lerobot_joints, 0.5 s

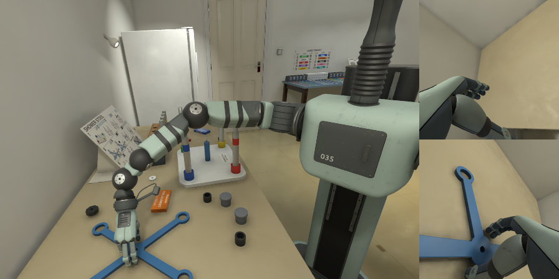R joints 103 43 37 57 11 -45 -97, 602 -348 15, -1 0 -100, 58 82 -1, 64, tips 12 1 104, 20 78 105, 5 77 105, -9 33 55. L joints 154 47 57 115 71 -11 -25, 473 234 294, 0 0 -100, -100 0 0, 81, tips 13 10 103, 18 -89 104, 3 -89 105, -11 -90 102. Torso joints 593. Base. Camera 706 113 521, -61 -68 -40, -73 68 -5
{"right_j1.pos": 102.6, "right_j2.pos": 42.8, "right_j3.pos": 36.9, "right_j4.pos": 56.7, "right_j5.pos": 11.5, "right_j6.pos": -45.4, "right_j7.pos": -97.2, "right_grip.pos": 79, "right_thumb_x.pos": 12.4, "right_thumb_y.pos": 0.9, "right_thumb_z.pos": 104.3, "right_index_x.pos": 20.0, "right_index_y.pos": 77.7, "right_index_z.pos": 105.2, "right_middle_x.pos": 5.2, "right_middle_y.pos": 77.2, "right_middle_z.pos": 105.0, "right_ring_x.pos": -8.6, "right_ring_y.pos": 33.4, "right_ring_z.pos": 54.9, "left_j1.pos": 154.4, "left_j2.pos": 47.2, "left_j3.pos": 56.8, "left_j4.pos": 115.4, "left_j5.pos": 71.1, "left_j6.pos": -11.2, "left_j7.pos": -25.3, "left_grip.pos": 100, "left_thumb_x.pos": 12.6, "left_thumb_y.pos": 10.3, "left_thumb_z.pos": 103.3, "left_index_x.pos": 17.7, "left_index_y.pos": -89.0, "left_index_z.pos": 104.3, "left_middle_x.pos": 3.4, "left_middle_y.pos": -89.5, "left_middle_z.pos": 105.3, "left_ring_x.pos": -10.5, "left_ring_y.pos": -90.1, "left_ring_z.pos": 102.1, "t1.pos": 592.9, "forward.pos": 0.0, "left.pos": 0.0, "turn_left.pos": 0.0}

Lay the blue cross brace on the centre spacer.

{"right_j1.pos": 102.2, "right_j2.pos": 42.8, "right_j3.pos": 37.0, "right_j4.pos": 56.6, "right_j5.pos": 11.2, "right_j6.pos": -45.2, "right_j7.pos": -97.2, "right_grip.pos": 60, "right_thumb_x.pos": 12.4, "right_thumb_y.pos": 10.3, "right_thumb_z.pos": 104.3, "right_index_x.pos": 20.0, "right_index_y.pos": 68.4, "right_index_z.pos": 105.2, "right_middle_x.pos": 5.2, "right_middle_y.pos": 68.0, "right_middle_z.pos": 105.0, "right_ring_x.pos": -8.6, "right_ring_y.pos": 33.9, "right_ring_z.pos": 54.3, "left_j1.pos": 154.4, "left_j2.pos": 47.2, "left_j3.pos": 56.9, "left_j4.pos": 115.4, "left_j5.pos": 71.1, "left_j6.pos": -11.2, "left_j7.pos": -25.3, "left_grip.pos": 100, "left_thumb_x.pos": 12.6, "left_thumb_y.pos": 10.3, "left_thumb_z.pos": 103.3, "left_index_x.pos": 17.7, "left_index_y.pos": -89.0, "left_index_z.pos": 104.3, "left_middle_x.pos": 3.4, "left_middle_y.pos": -89.5, "left_middle_z.pos": 105.3, "left_ring_x.pos": -10.5, "left_ring_y.pos": -90.1, "left_ring_z.pos": 102.1, "t1.pos": 592.9, "forward.pos": 0.0, "left.pos": 0.0, "turn_left.pos": 0.0}
